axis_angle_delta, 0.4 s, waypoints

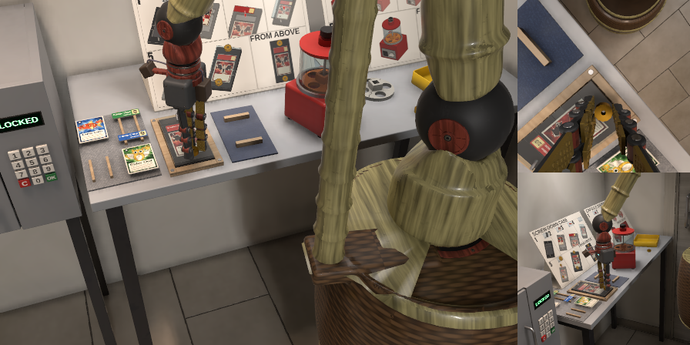R 374 383 48, 0 0 -100, -89 45 0, 24. Camera -567 368 775, 75 -10 -65, -13 -99 0

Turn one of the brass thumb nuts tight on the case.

position: 0.1 0.0 0.0; rotation: -0.37 -0.19 0.91 0.2; gripper: 3.3
